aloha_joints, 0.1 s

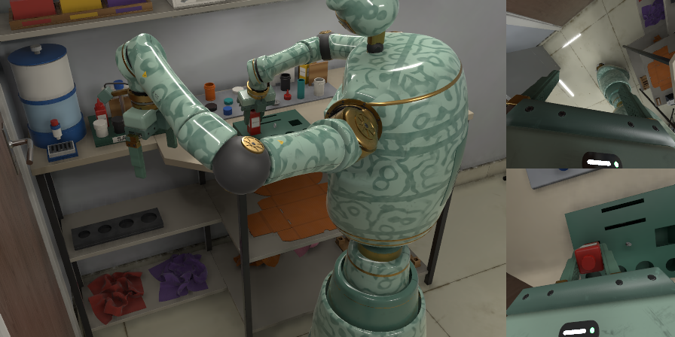R joints 79 43 -81 115 101 -124 -24, 479 -222 75, 24 -23 -94, -70 -71 -1, 35. L joints 143 70 -112 101 163 -139 85, 413 410 324, 0 0 -100, 0 -100 0, 110. Torso joints 324. Base. Camera -135 1150 889, 34 -76 -56, -92 -39 -3
[2.502, 1.221, -1.946, 1.759, 2.840, -2.434, 1.477, 1.00, 1.380, 0.755, -1.421, 1.999, 1.760, -2.157, -0.418, 0.32, 0.324, 0.000, 0.000, 0.000]

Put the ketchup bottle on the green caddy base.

[2.502, 1.221, -1.946, 1.759, 2.840, -2.434, 1.477, 1.00, 1.366, 0.753, -1.421, 1.996, 1.741, -2.148, -0.424, 0.30, 0.324, 0.000, 0.000, 0.000]
